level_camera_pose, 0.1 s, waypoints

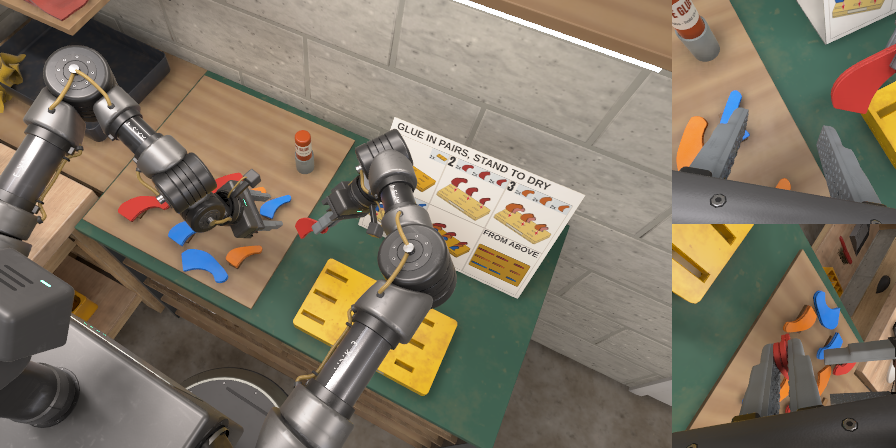R -24 945 458, -64 74 -20, -63 -66 -41, 9. L -136 952 501, 52 77 36, 42 14 -90, 59. Base. Camera 1116, 1 90 44, 100 -1 0
R494736365436574480437434459009 L466738375552577536542514410059 B500500500

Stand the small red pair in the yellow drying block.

R509738354450584481434448445008 L455743385537587531554507416059 B500500499
